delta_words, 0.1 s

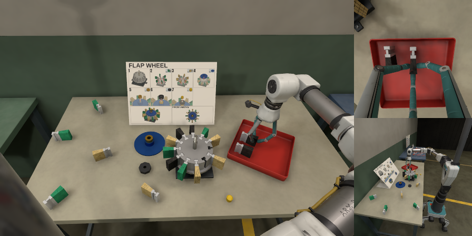R 349 704 597, -3 100 3, 86 1 51, 15, tips 0 -14 198, 13 8 199, -11 7 198. Base. Camera 752, 1 69 72, 100 -1 0

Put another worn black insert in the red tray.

R down 9 near 1 tipaway 0 close 15t500516495i479487491m519488492
